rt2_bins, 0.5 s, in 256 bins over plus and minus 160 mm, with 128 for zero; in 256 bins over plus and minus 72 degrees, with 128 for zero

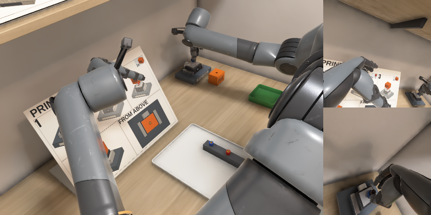R 666 -388 95, 0 0 -100, 55 -84 0, 25, tips 16 24 124, 25 65 124, 6 65 125, -13 40 67. L 557 107 308, 16 -81 -56, -99 -16 -5, 96, tips 17 13 122, 29 -106 123, 6 -107 125, -18 -107 121. Base. Camera 56 504 684, 53 -57 -63, -77 -63 -7

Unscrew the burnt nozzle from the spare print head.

0 128 122 128 128 128 128 215 129 131 128 128 128 128 128 128 128 128 128 128 128 128 128 128 128 128 0 128 128 128 128 128 128 128 128 128 128 128 128 128 128 128
